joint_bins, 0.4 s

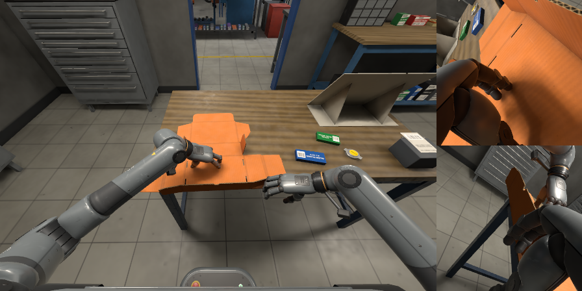R joints -18 51 -1 130 92 -67 -58, 375 -206 833, 6 26 -96, 21 94 27, 57, tips 17 10 124, 27 83 125, 6 84 124, -16 83 121. L joints 23 38 -38 112 57 -61 -41, 522 53 817, 25 -2 -97, -8 100 -4, 91, tips 15 8 123, 29 -101 125, 6 -99 125, -13 -41 62. Torso joints 638. Base. Head 0 49. Camera 124 0 1391, 66 0 -75, 0 -100 0

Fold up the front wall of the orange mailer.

161 123 102 117 103 136 158 152 128 128 128 128 128 128 128 128 128 128 129 128 128 128 128 128 128 128 128 200 128 128 128 128 129 129 128 128 128 128 127 126 128 128 128 128 128 128
